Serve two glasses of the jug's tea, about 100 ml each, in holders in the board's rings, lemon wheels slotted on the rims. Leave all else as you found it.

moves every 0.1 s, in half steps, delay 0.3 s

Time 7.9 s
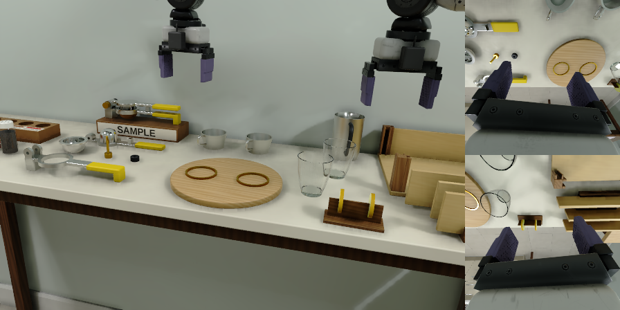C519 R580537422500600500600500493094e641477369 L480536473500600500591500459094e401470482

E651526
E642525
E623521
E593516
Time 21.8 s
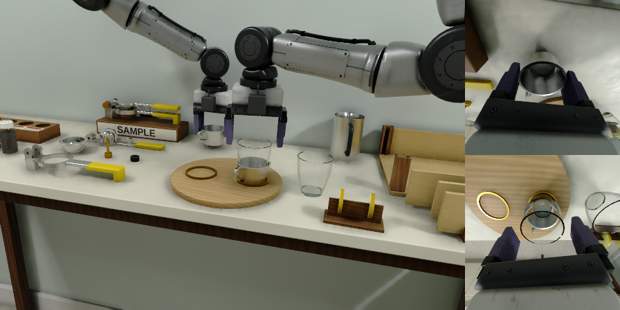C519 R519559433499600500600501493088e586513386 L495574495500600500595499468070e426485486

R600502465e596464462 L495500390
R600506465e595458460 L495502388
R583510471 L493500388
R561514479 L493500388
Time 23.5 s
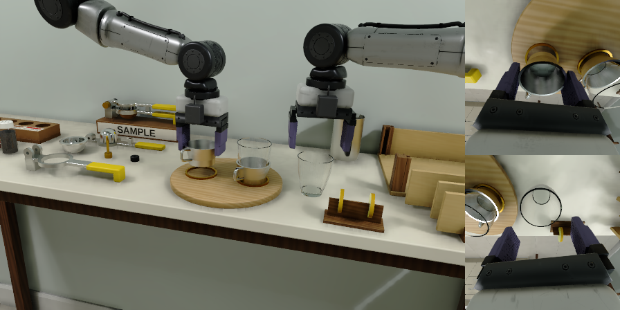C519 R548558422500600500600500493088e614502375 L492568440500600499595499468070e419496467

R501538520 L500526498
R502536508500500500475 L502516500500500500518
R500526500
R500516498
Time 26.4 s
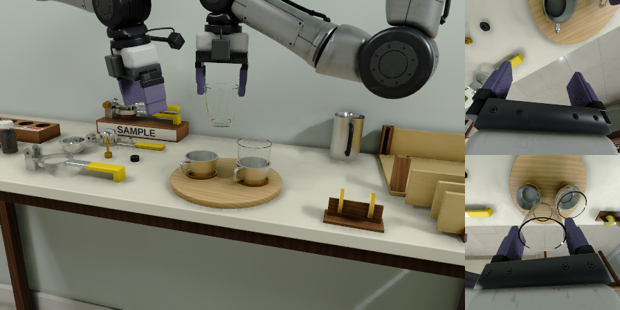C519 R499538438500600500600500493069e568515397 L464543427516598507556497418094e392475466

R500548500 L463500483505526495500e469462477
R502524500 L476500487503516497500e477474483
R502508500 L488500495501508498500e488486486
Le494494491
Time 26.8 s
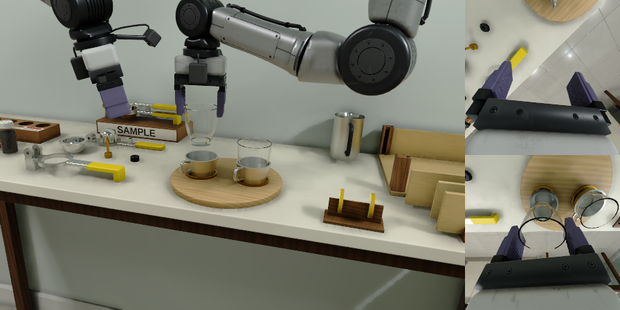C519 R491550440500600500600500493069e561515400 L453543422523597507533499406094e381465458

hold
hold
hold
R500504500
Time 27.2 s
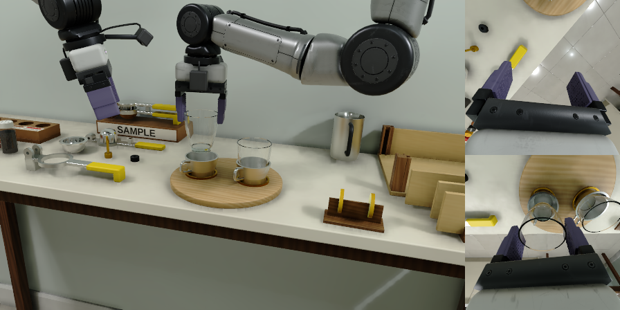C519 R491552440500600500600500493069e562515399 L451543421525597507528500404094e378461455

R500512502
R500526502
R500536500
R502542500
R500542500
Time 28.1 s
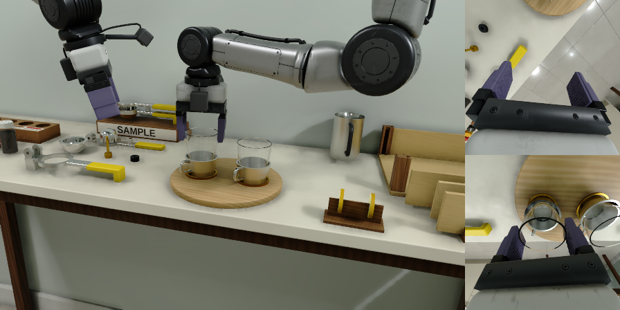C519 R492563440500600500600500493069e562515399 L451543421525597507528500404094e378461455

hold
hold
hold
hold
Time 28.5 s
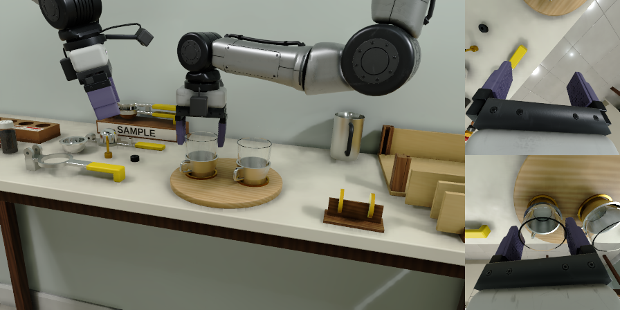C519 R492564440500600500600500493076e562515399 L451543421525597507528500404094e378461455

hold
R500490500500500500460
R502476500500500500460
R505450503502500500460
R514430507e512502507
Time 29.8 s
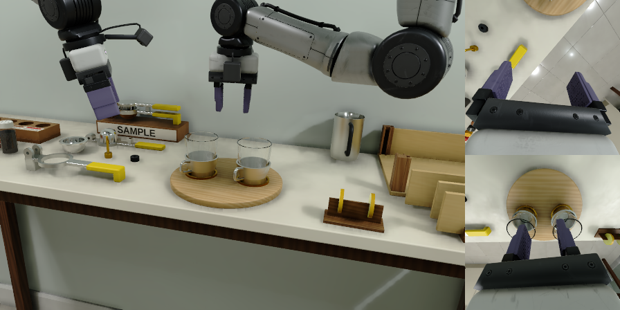C519 R510547448501600508600500491045e577515400 L451543421525597507528500404094e377461455

R605500548512506499500
R604500546512506499500
R604500544512504497500
R606500546512504497500
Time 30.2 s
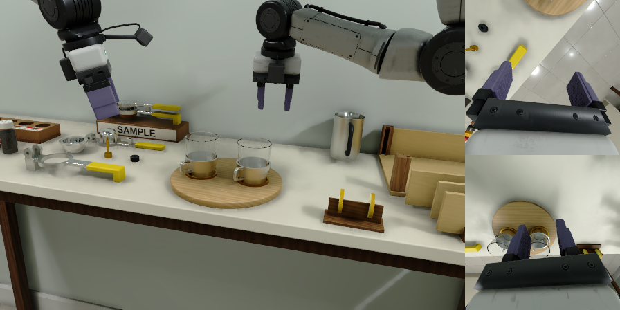C519 R532547458502599516599500488045e596512400 L451543421525597507528500404094e377461455

R604500546512504499500
R604500544512504499500e569462495
R595498540512504497500e561464497
R583498537510504498500
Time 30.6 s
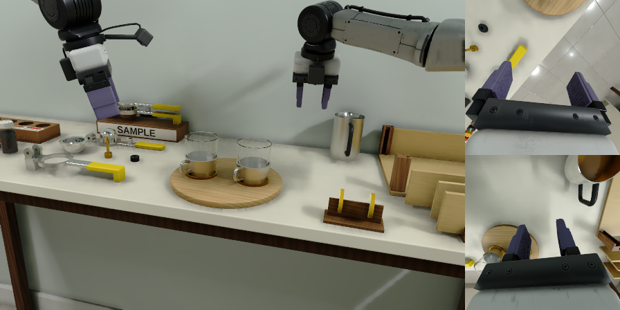C519 R555547468504597524599500485045e611506399 L451543421525597507528499404094e377461455

R553500524506502499500
R525500510
R507502502502500500500
hold
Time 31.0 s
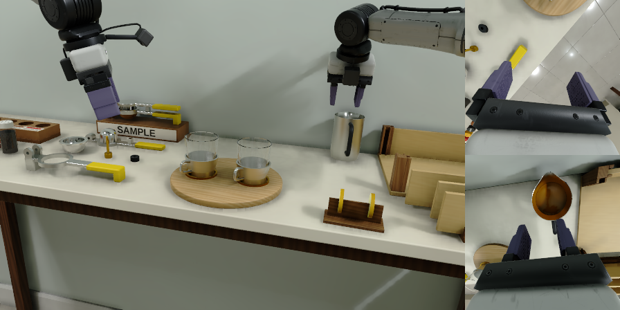C519 R575547476506595532598500482045e624498398 L451543421525597507528500404094e377461455

hold
hold
hold
hold
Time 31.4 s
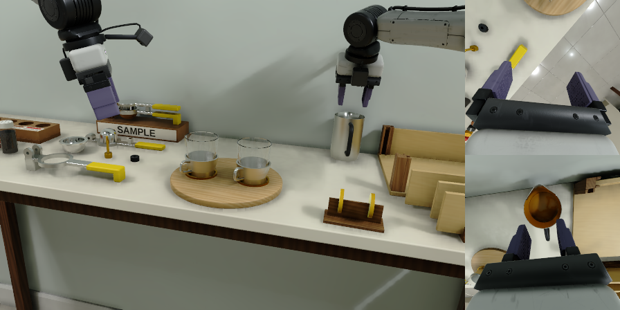C519 R578547478506594534598500482045e626497398 L451543421525597507528500404094e377461455

R498500500
hold
R498500500
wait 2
R500506490
R496514476
R494532460
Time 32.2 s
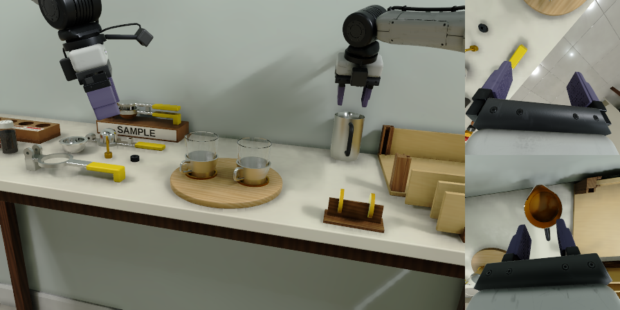C519 R578547478506594534598500482045e625497398 L451543421525597507528500404094e377461455

R493546456
R496556468
R499560486
R500558498
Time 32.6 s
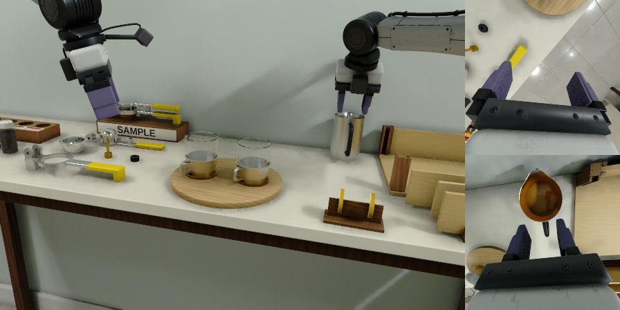C519 R577552472506594534598500481045e625498394 L451543421525597507528499404094e377461455

R500552500500500500460
R500538498500500500460
R500522500500500500460
hold
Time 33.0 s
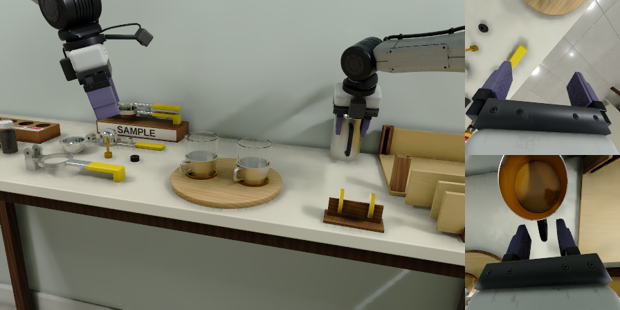C519 R577564469506594534598500481045e622499391 L451543421525597507528500404094e377461455

R500502500500500500464
R500500500
hold
hold
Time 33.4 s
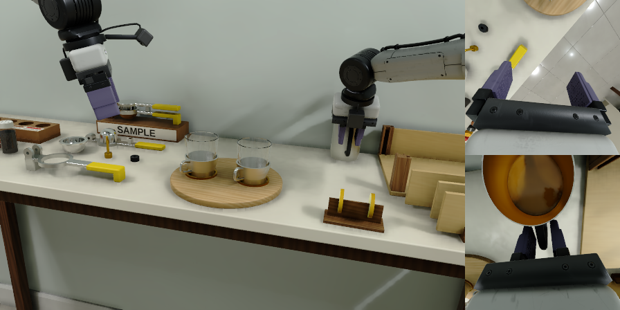C519 R577568469506594534598500481027e620501391 L451543421525597507528500404094e377461455

hold
hold
hold
hold
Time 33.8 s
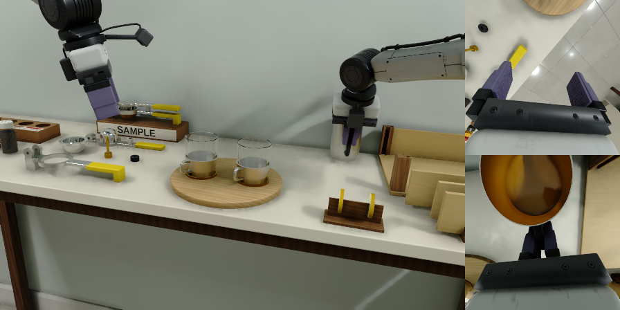C519 R577568469506594534598500481010e620501391 L451543421525597507528499404094e377461455

R499498502
hold
hold
hold
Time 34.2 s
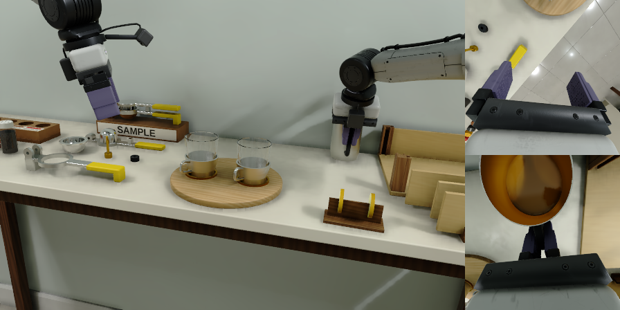C519 R577568469506594534598500481010e620501391 L451543421525597507528499404094e377461455

R502494500
R500486500
R498464499e516488500
R492444494
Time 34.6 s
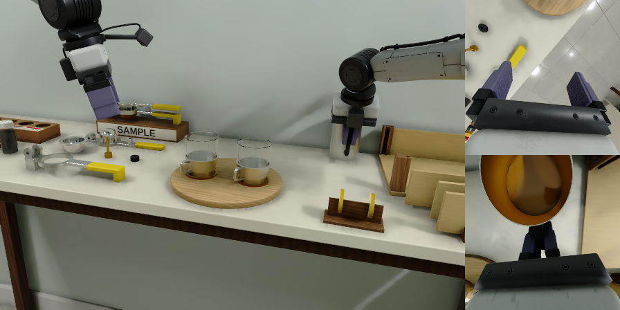C519 R577568469506594533598500481010e620501391 L451543421525597507528499404094e377461455

R480426478502498500500
R466420461
R452420448502496501500
R444422442502494501500
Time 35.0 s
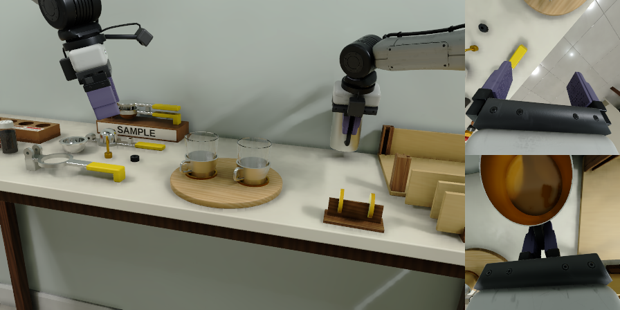C519 R576560468506594533598500481010e623499391 L451543421525597507528500404094e377461455

R439424437
R436428436502496500500e476514479
R434442432500494500500e470516479
R433456430500494500500e460518473
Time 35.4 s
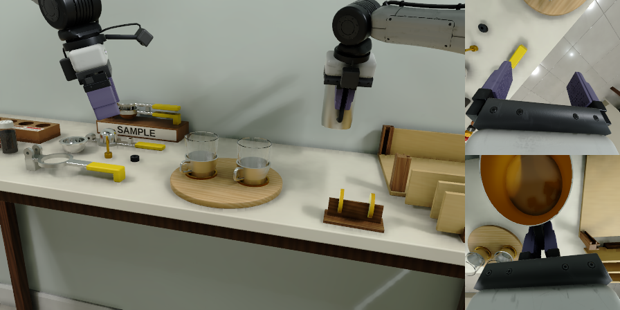C519 R565543457505594534599500485010e623498386 L451543421525597507528499404094e377461455

R433474428e454518464
R431488429500496500500e453518460
R431496429498494500500e451516463
R432500426492494502500
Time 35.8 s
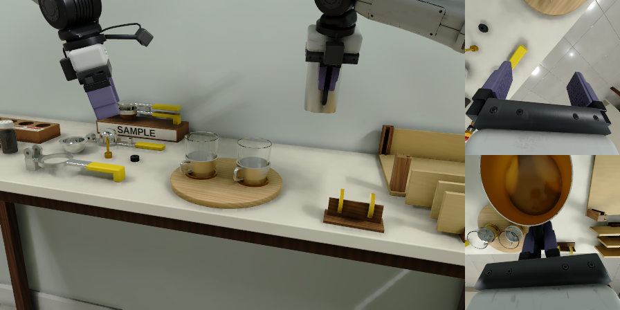C519 R551532442504594533599500488010e616502380 L451543421525597507528499404094e377461455

R432500424484496502500
R432500424476496502500
R432498424472496503500e435512473
R434500424472496503500e437508472
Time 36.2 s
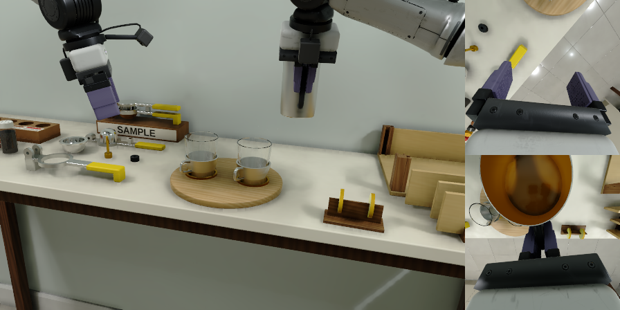C519 R537532426502596529600500491010e606505372 L451543421525597507528499404094e377461455

R441510428472498503500e443504471
R448522439472500503500e452502475
R465540459471500501500
R482554478473500500500
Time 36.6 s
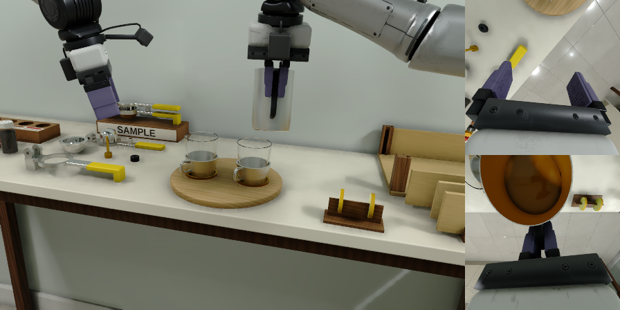C519 R523532410500600508600500493010e591508366 L451543421525597507528500404094e377461455

R495554489478500501500
R499542496486500501500
R500524500494500501500
R500508502498500500500
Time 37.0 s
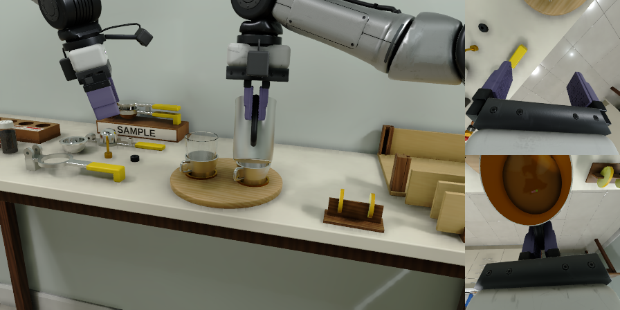C519 R516542402499599486600500493010e583508363 L451543421525597507528500404094e377461455

hold
hold
hold
R500498500502500500500
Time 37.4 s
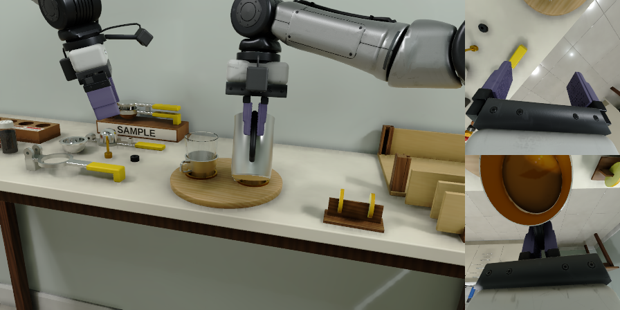C519 R516547401498598481600500494010e583508363 L451543421525597507528499404094e377461455

R500496502498500500500
R500496502488500501500
R500490506476500502500
R500484510468500502500e479514532
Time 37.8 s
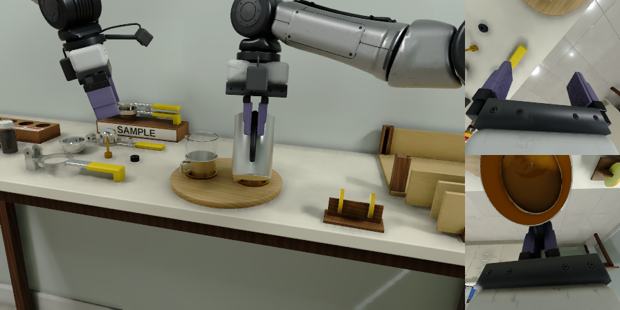C519 R516547401499598481600500494010e583508363 L451543421525597507528499404094e377461455

R497480513468500504500e517522584
R501480514471500501500e547522622
R506482515473500500500e545514614
R504486509480500501500e527506576
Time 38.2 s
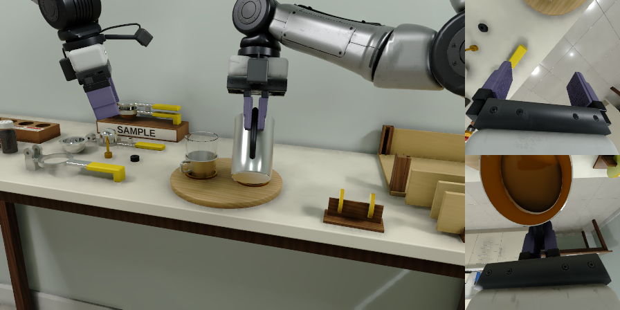C519 R516545403497592462600501493010e580510366 L451543421525597507528500404094e377461455

R501490504486500501500e512502540
R500492502492500500500e506500523
R501494504494500500500e502500518
R499494504494500500500e502500518
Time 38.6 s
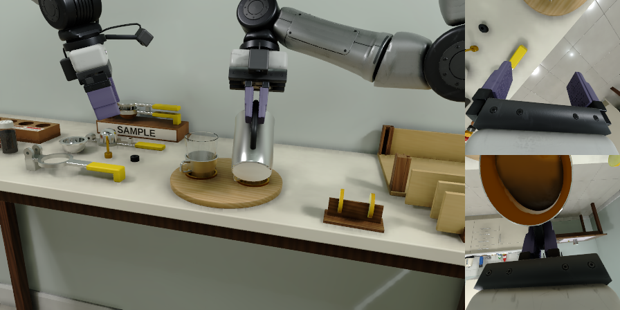C519 R516542405496584447600501493010e588513387 L451543421525597507528500404094e377461455

R499494504494500501500e505500519
R501496504494500501500e507500521
R501496506494500500500e507500521
R501496504494500500500e505498519
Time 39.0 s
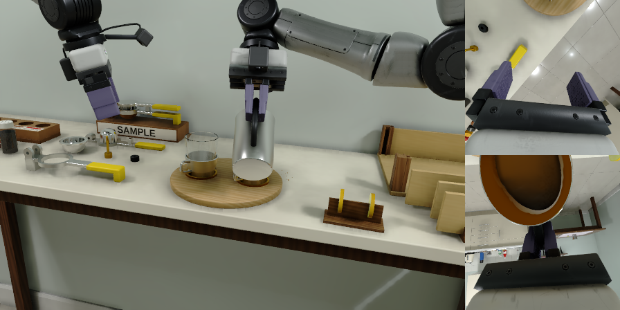C519 R516540405496581442600500493010e588513391 L451543421525597507528500404094e377461455

R499496504496500501500e507498519
R501496504496500501500e507498521
R501494504494500500500e507498521
Re505498521
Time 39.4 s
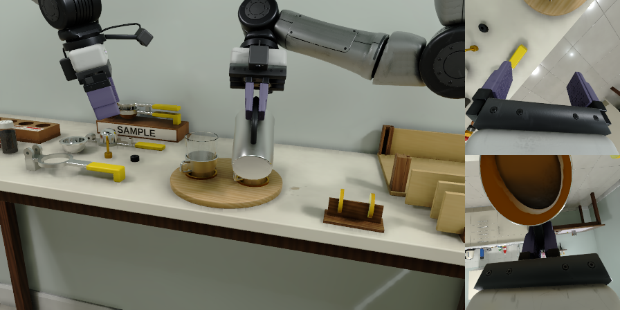C519 R516540406496579438600500493010e590513396 L451543421525597507528500404094e377461455

R499496504496500501500
R501496504494500501500e507498519
R501496504494500500500e508496525
R501496504496500499500e508496523
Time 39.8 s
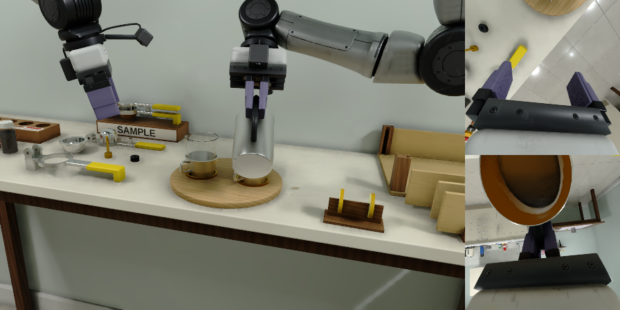C519 R516539407496577436600500493010e591513400 L451543421525597507528500404094e377461455

R499496504496500501500e507496519
R500496502496500501500e507496519
Re509496520
R501504496510500500500e517494527
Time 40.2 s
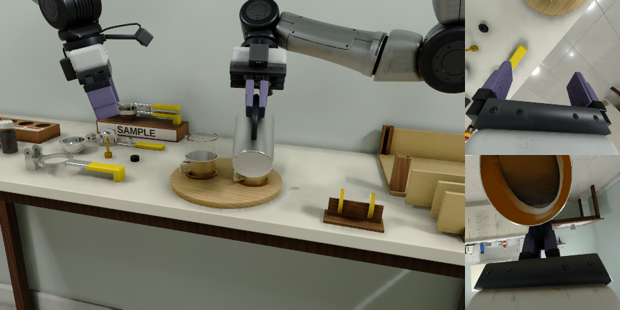C519 R516539408495574433600500493010e592512404 L451543421525597507528500404094e377461455

R498512484526500498500e525488533
R499518480536500497500e522490521
R500520482539500499500e513496501
R499514488529500499500
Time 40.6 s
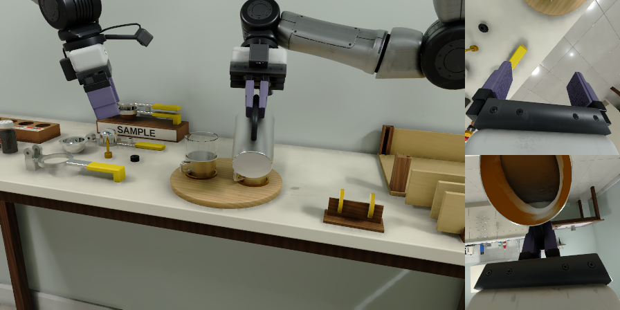C519 R516540407495577436600500493010e595511409 L451543421525597507528500404094e377461455

R499506494514500499500
R500502500
R500500500
L500500500
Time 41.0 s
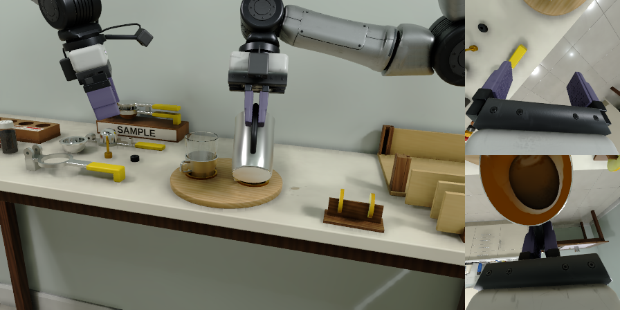C519 R516543403497590456600500494010e598510411 L451543421525597507528499404094e377461455

hold
hold
hold
hold
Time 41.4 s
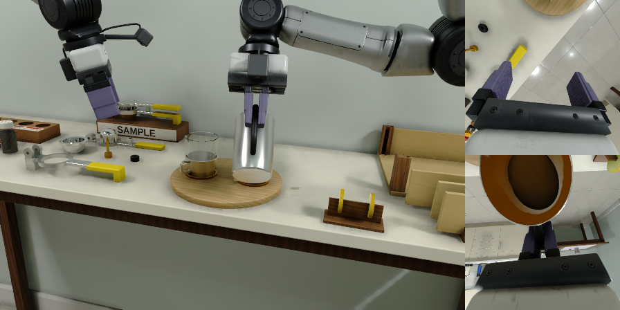C519 R516544403497590456600500494010e598510410 L451543421525597507528499404094e377461455

hold
R494496501
R486494503502500500500
R468490510
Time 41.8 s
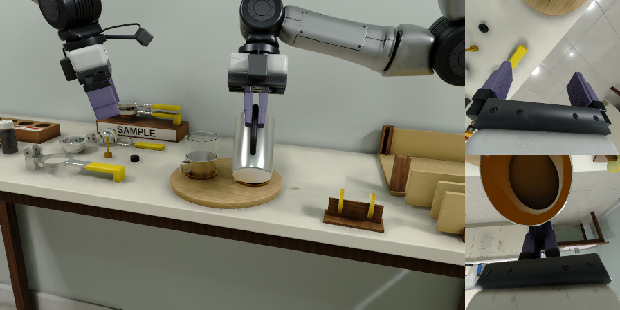C519 R516544403497590456600500494010e598510410 L451543421525597507528500404094e377461455

R448488515
R435490518
R429494520500500502500
R429500520
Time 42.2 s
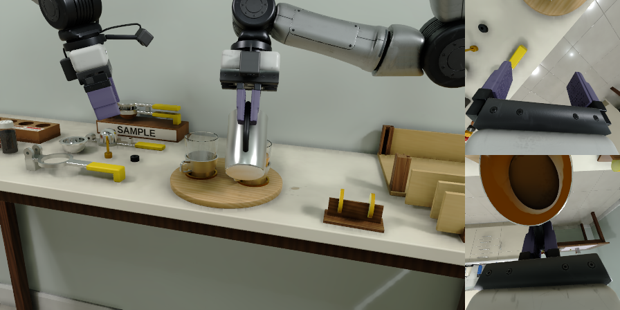C519 R512542405497590457600500494010e594511411 L451543421525597507528499404094e377461455

R432506517
R444508514
R459508510
R479504507
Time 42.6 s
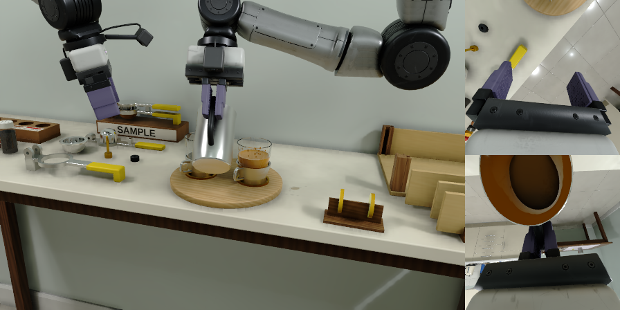C519 R497542409497590457600500494010e580513415 L451543421525597507528500404094e377461455

R493500504500500500500e494498510
R499492504492500500500e499496513
R502488510480500501500e501494522
R502482516471500501500e504488542
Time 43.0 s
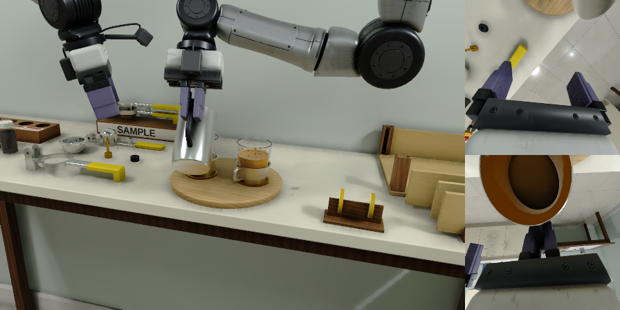C519 R489544411497590457600501494010e571513416 L451543421525597507528500404094e377461455

R501478520466500502500e506484558
R501476522466500502500e506482556
R501478520469500501500e505484546
R501484514480500501500e502488526
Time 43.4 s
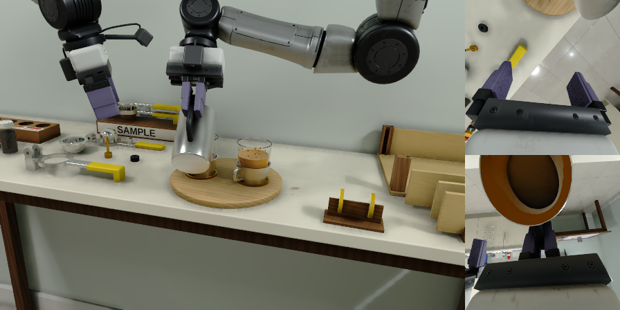C519 R490541413496582443600500494010e571512421 L451543421525597507528500404094e377461455

R500492508490500500500e500496510
R500496502494500501500e499498502
R500496502494500501500e499500502
R501494504494500500500e500496508
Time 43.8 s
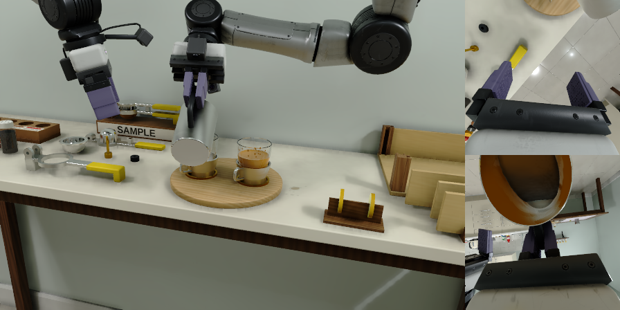C519 R490537416495569428600500493010e572508431 L451543421525597507528500404094e377461455

R500494506494500500500e502494516
R499494504e503492520
R501496504496500501500e502492518
R501496504494500500500e500494510
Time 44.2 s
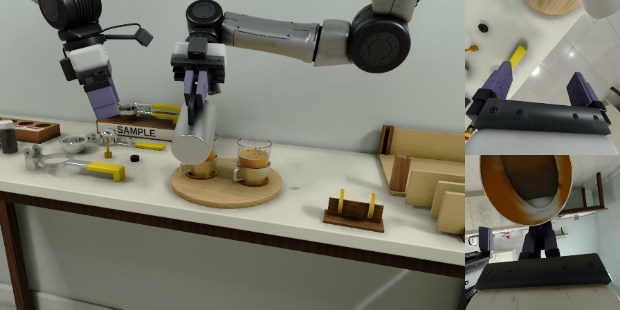C519 R490536417495566425600500493010e572508432 L451543421525597507528499404094e377461455

R501496506492500500500e499498504
R500494506494500501500
R499494504494500501500
R499494504494500500500
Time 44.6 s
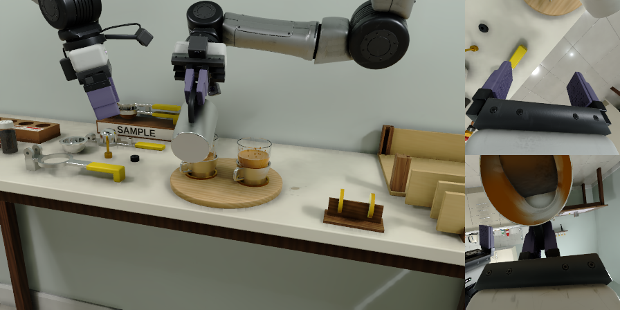C519 R490536417495563423600500493010e572507435 L451543421525597507528500404094e377461455

R501496504494500500500
R501496506494500501500
R501496506494500501500
R499494504494500500500
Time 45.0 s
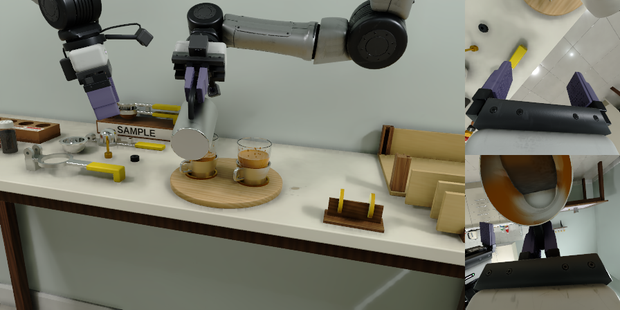C519 R490535419495559420600500493010e572507435 L451543421525597507528500404094e377461455

R499494504494500500500
R501496504
R502500501
R500510490514500499500
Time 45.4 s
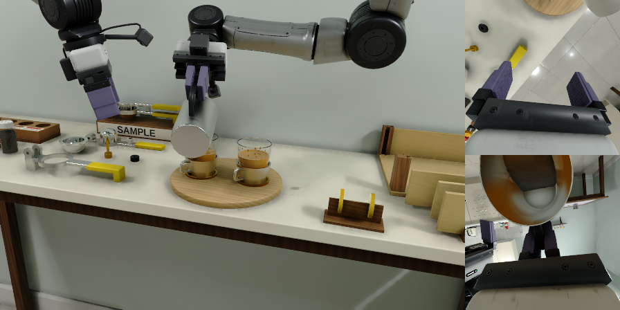C519 R490534420494556417600500493010e571506435 L451543421525597507528500404094e377461455

R499520478529500499500
R497524472537500499500
R498524474536500497500
R498516484526500498500
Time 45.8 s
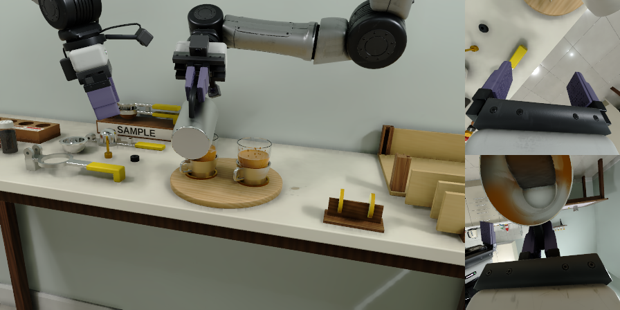C519 R490535418495561421600500493010e571506435 L451543421525597507528500404094e377461455

R500508492514500499500
R501502498506500500500
hold
hold
